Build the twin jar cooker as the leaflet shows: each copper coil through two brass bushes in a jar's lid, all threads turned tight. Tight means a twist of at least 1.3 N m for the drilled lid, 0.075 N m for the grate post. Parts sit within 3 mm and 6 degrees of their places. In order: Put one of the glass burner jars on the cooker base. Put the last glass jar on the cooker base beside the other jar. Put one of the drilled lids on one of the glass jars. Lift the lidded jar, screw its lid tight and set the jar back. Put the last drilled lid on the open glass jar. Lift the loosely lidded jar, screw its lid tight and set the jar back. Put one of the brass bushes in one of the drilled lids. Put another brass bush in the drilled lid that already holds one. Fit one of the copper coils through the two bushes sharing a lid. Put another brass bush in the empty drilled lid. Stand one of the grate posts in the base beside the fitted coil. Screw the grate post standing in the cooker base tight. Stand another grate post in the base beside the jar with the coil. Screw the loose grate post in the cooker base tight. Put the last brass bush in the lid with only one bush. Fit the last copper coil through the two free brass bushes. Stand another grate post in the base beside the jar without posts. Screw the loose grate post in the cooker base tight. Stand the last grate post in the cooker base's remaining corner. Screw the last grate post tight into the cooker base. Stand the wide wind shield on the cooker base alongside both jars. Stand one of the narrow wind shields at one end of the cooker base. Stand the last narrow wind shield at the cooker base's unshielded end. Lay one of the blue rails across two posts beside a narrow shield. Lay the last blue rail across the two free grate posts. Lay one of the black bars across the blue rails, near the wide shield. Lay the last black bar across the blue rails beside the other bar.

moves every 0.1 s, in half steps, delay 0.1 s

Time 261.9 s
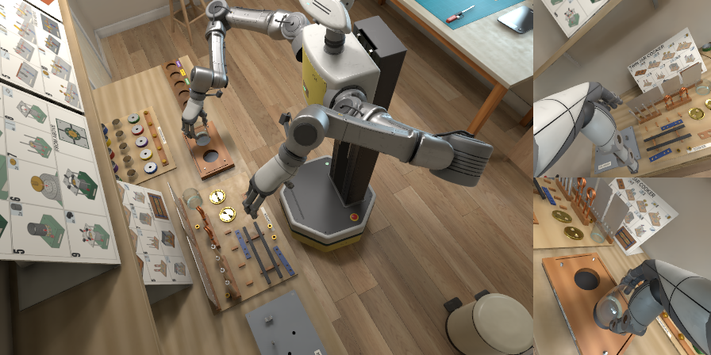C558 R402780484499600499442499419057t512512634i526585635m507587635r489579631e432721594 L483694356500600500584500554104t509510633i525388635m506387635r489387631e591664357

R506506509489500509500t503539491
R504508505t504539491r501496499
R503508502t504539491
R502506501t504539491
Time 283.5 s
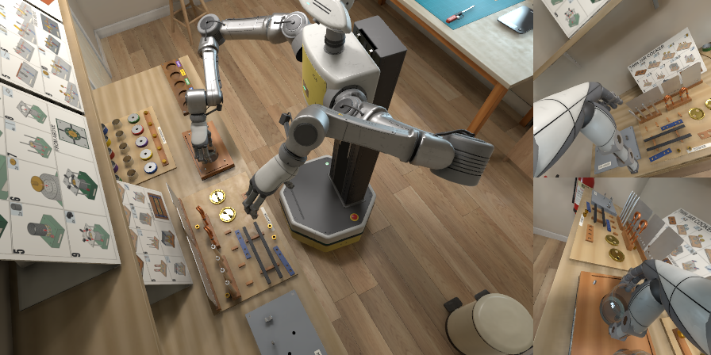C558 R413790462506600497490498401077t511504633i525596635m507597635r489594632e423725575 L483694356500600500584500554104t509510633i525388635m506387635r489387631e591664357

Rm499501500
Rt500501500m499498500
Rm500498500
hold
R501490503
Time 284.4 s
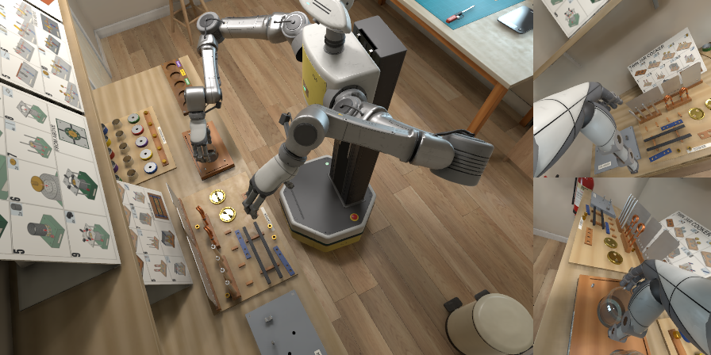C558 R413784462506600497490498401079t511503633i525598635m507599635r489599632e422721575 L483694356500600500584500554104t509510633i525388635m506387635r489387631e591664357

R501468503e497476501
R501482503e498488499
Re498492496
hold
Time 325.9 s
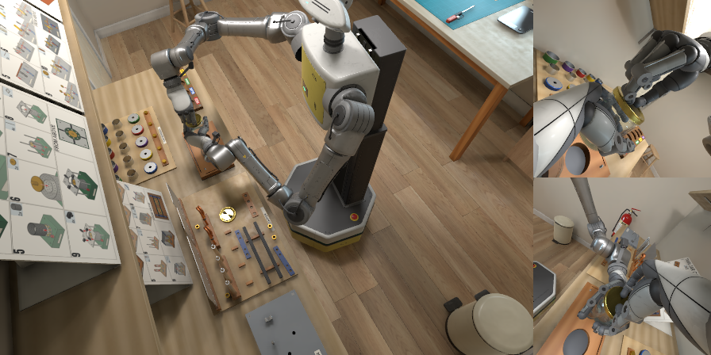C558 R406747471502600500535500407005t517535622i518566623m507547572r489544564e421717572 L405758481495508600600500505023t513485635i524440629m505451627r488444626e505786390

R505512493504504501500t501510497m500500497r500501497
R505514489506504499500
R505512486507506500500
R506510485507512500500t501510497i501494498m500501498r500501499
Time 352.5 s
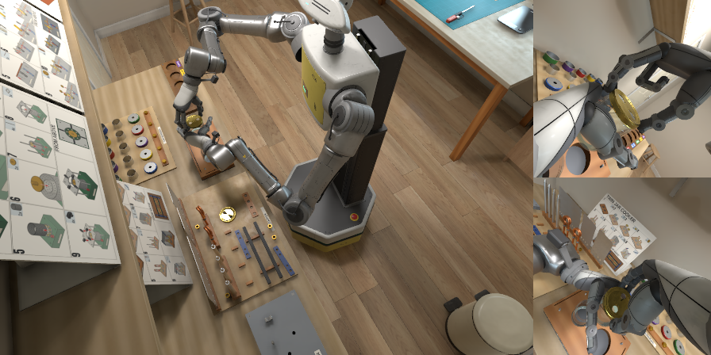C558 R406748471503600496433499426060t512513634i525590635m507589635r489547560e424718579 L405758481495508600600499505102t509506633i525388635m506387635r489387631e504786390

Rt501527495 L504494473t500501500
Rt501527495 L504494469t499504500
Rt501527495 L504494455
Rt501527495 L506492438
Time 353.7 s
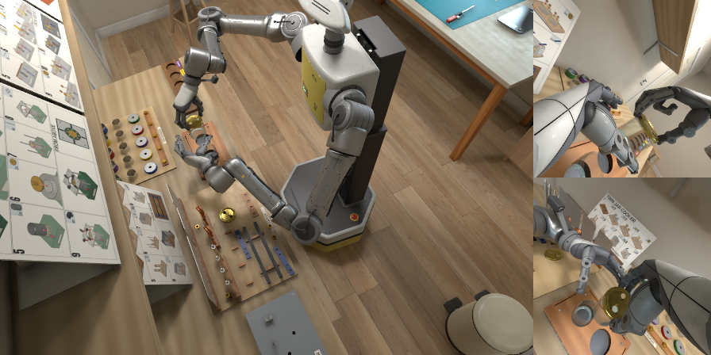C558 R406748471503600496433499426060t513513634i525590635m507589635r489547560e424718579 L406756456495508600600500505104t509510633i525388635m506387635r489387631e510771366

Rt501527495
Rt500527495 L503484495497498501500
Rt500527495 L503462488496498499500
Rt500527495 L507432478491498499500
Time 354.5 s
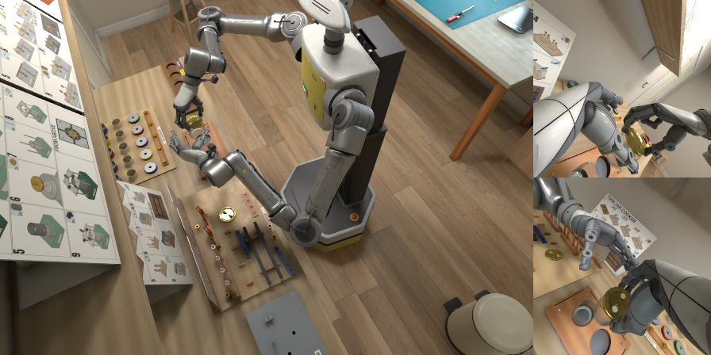C558 R406748471503600496437499422060t513513634i525590635m507589635r489547560e424718581 L407737448492518598600499509104t509510633i525388635m506387635r489387631e507760358

R497522515500462500500t500527495 L509386462484496499500
R497524515502462501500t500527495e508492517 L510388464486494500500
R497522515502460501500t500527495e505492511 L510388461486494500500
R497520515501460498500t500527495 L517394451482494498500
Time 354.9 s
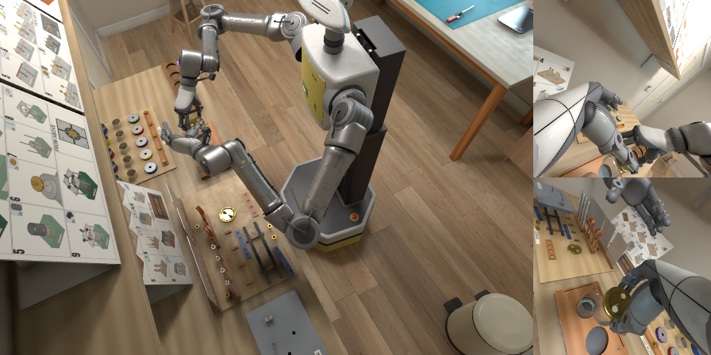C558 R405754474504600498461500408060t513513634i525590635m507589635r489547560e426717585 L408714440488528595599499513104t509510633i525388635m506387635r489387631e504742350

R497520515501460498500t500527495 L522402440476494496500
R497522515500462500500t500527495 L532422428470490494500
R498522513502462501500t500527495 L539442418466488493500
R498522513503460499500t500527495 L545462412464488492500
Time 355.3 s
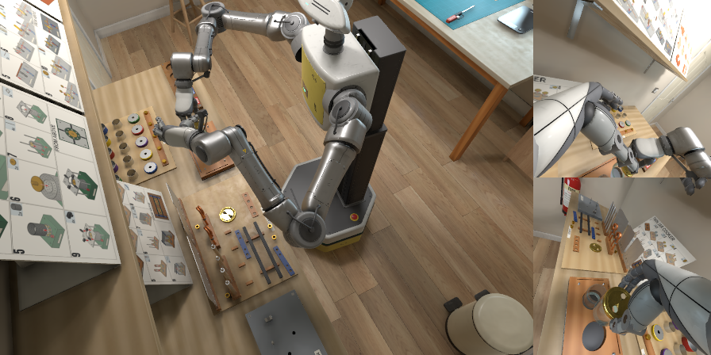C558 R404758476504600500484500401060t513514634i525590635m507589635r489547560e427718586 L412699429485542589598498518104t509510633i525388635m506387635r489387631e507725344

R498522513503460499500t500527495 L548480412462488491500e564420471
R497522515500460500500t500527495 L553490412462488491500e570430475
R497522515502460501500t500527495 L556492415464488490500
R497522515502460501500t500527495 L564494418465488488500
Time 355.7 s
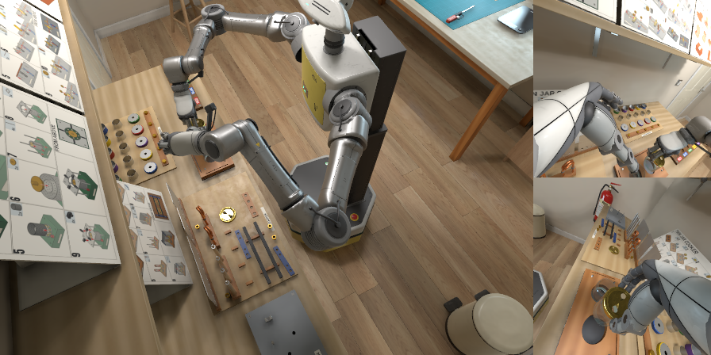C558 R404763479504600502513501401060t513514634i525590635m507589635r489547560e426719585 L421695410480564574596499527104t509510633i525388635m506387635r489387631e521708337

R498524513502462501500t500527495 L570496419463488487500
R497522515502462501500t500527495 L577494422463488487500
R497522515502460501500t500527495 L581494427466490486500
R497520515503462499500t500527495 L583496428466490486500
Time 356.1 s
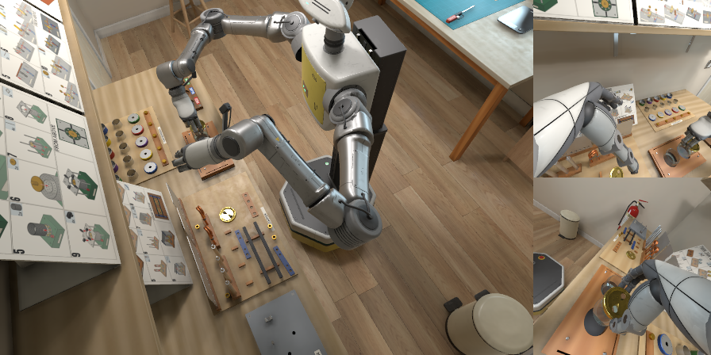C558 R403768482502600504540502408060t513514634i525590635m507589635r489547560e425722581 L435694392480582554593499536104t509510633i525388635m506387635r489387631e538696335

R498518513503466499500t500527495 L585496429467488485500
R500512510502476501500t499527495 L588496432467488485500
Rt499527495 L590498436470490484500
Rt499527495 L592498440470490484500
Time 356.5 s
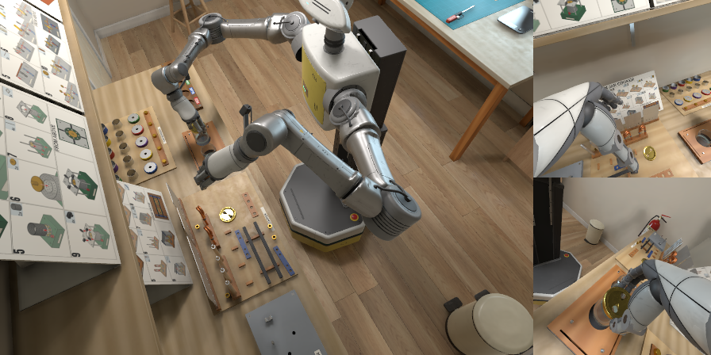C558 R402772484501600505560503420060t513514634i525590635m507589635r489547560e424724577 L452694376485593532590499544104t509510633i525388635m506387635r489387631e558684337

Rt499527495 L594496441470490484500e603424558
Rt499527495 L592496444472490484500
Rt499527495 L587498451476490486500
Rt499527495 L571498459479492488500
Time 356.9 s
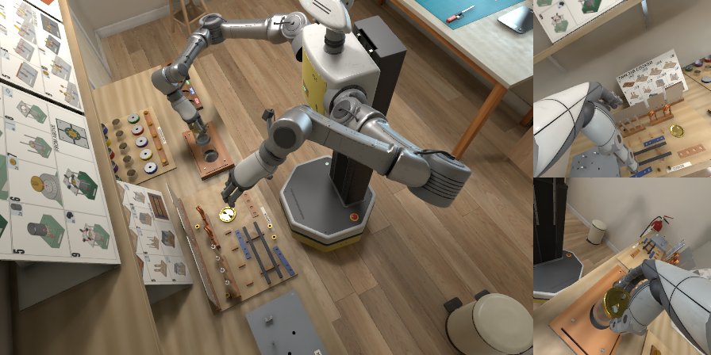C558 R402772485501600505561504421060t513514634i525590635m507589635r489547560e424724577 L473694362495599510586499552104t509510633i525388635m506387635r489387631e586664354

Rt499527495 L552498470485494490500
Rt499527495 L528498483492496494500
Rt499527495 L512500493
Rt499527495 L503500502498500499500
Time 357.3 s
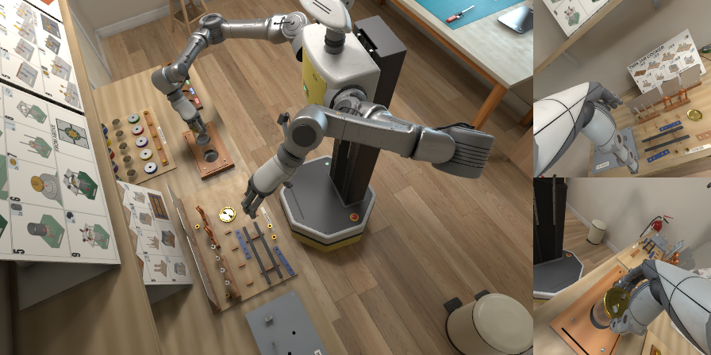C558 R402773485501600505561504421060t513514634i525590635m507589635r489547560e423724577 L482694355500600501584500555104t509510633i525388635m506387635r489387631e592660360

R502498501t499527495 L502498504
Rt499527495
Rt499527495m501486497
Rt499527495
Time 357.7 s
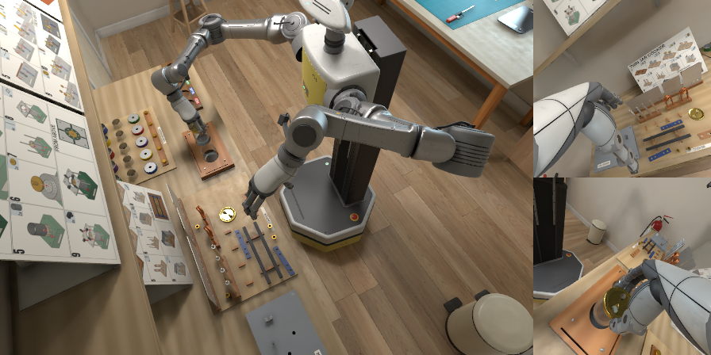C558 R402773484501600505561504421060t513513634i525590635m507589635r489547560e423724577 L482694356500600501584499555104t509510633i525388635m506387635r489387631e592660360

R501498506t499527495
Rt499527495i499487499
Rt499527495 L502498504
Rt499527495
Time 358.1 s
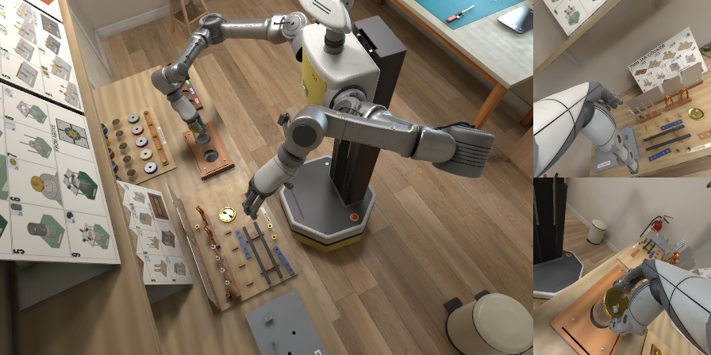C558 R402773485501600505561504421060t513513634i526590635m508589635r489547560e424724577 L482694356500600501584499555104t509510633i525388635m506387635r489387631e592660360

Rt499527495
R501498503498500499500t499527495
R497502505493500495500t499527495
R494506508488502492500t499527495
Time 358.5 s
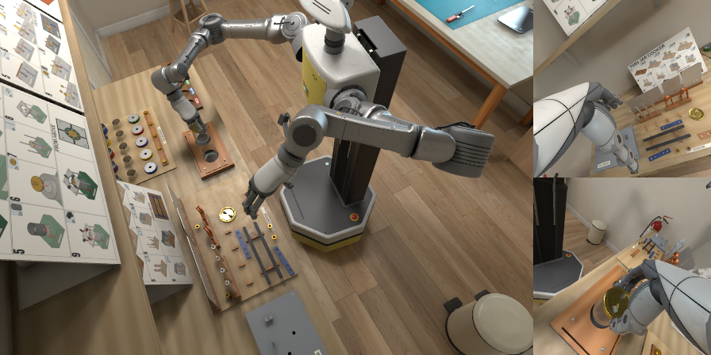C558 R401773485502600504561501421060t513513634i526590635m508589635r489547560e424725577 L482694356500600501584499555104t509510633i525388635m506387635r489387631e592660360

R495508511487502491500t499527495m499486497
R496508509488500492500t499527495
R498508506493500495500t499527495
R501508503t500527495
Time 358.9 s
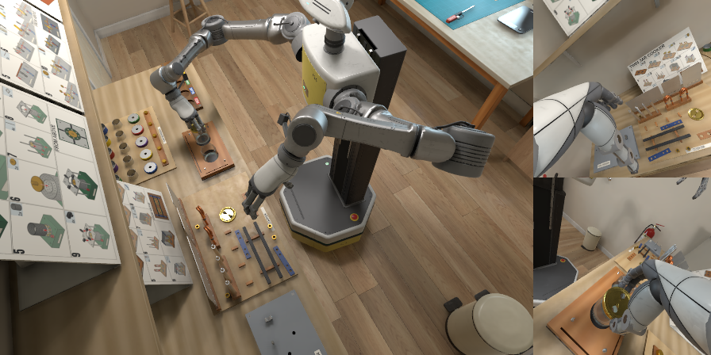C558 R400775486508600496560492421060t513513634i526590635m507589635r489547560e425728579 L482694356500600501584499555104t509510633i525388635m506387635r489387631e592660360

R502506501t500527495
R501504503t500527495
R499502504t500527495
R498502506t500527495
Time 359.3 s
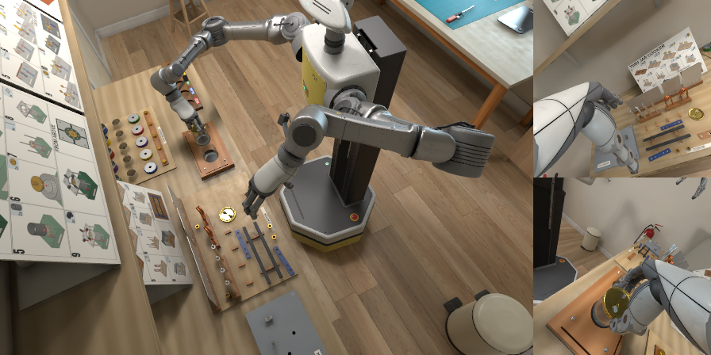C558 R400776486508600496560492420060t513514634i526590635m507589635r489547560e426729579 L482694356500600501584499555104t509510633i525388635m506387635r489387631e592660360

Rt500527495
R502500501502500501500t500527495
R503500499505500503500t500527495
R505502496505500506500t500527495
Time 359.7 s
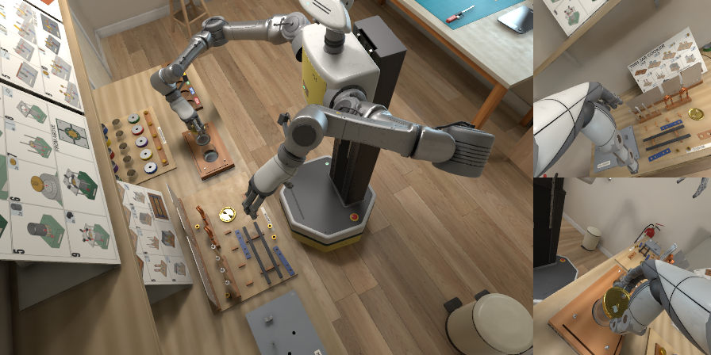C558 R400777487507600497560493420060t513514634i526590635m507589635r489547560e426729579 L482694356500600501584499555104t509510633i525388635m506387635r489387631e592660360

R508502496505500506500t500527495
R508502496507500505500t500527495
R508502496508500506500t500527495
R506504495507500507500t500527495
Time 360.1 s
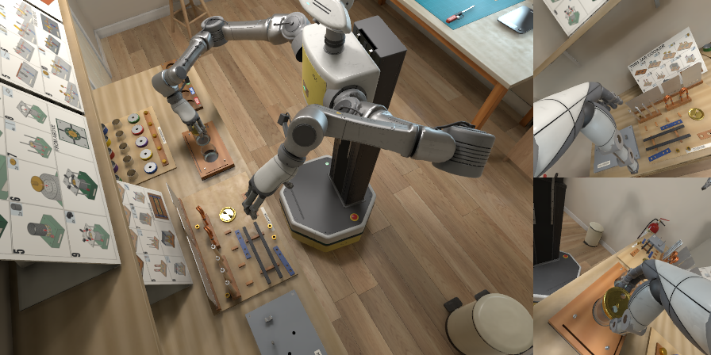C558 R401778486503600502560500420060t513514634i526590635m507589635r489547560e425728578 L482694356500600501584499555104t509510633i525388635m506387635r489387631e592660360

R506506495505500506500t500527495
R505508496t500527495
R504510501502500501500t500527495
R503510502t500527495
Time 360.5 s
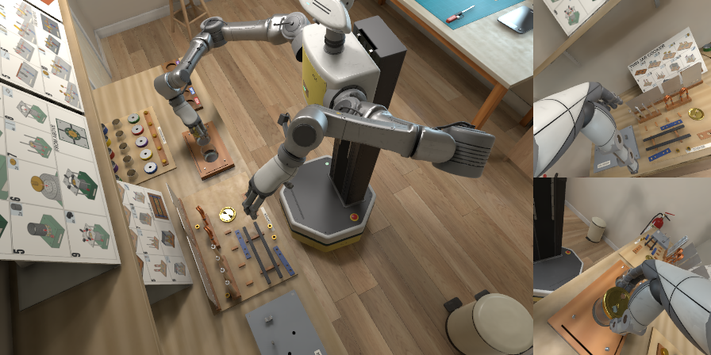C558 R402780485500600505560504420060t513514634i526590635m507589635r489547560e424729577 L482694356500600501584499555104t509510633i525388635m506387635r489387631e592660360

R502508501t500527495
R502506501t500527495e498498496
Rt500527495
Rt500527495
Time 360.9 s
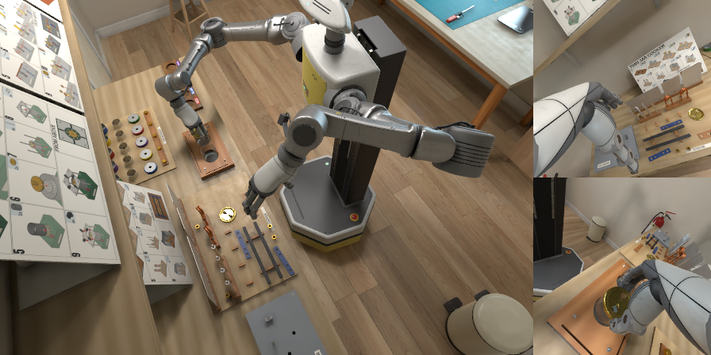C558 R402782485500600506560504420060t512513634i526590635m507589635r489547560e424728577 L482694356500600501584500555104t509510633i525388635m506387635r489387631e592660360

Rt500527495
R501500503t500527495
Rt500518498i499491500m500491499
Rt500504500i500498500m500498500
Rt500499500i500501500m500501500
hold
Rt500499500
Ri500501500m500501500
Rt499497500i500504500m500503500
Rt499493500i500508500m500508500r500498504
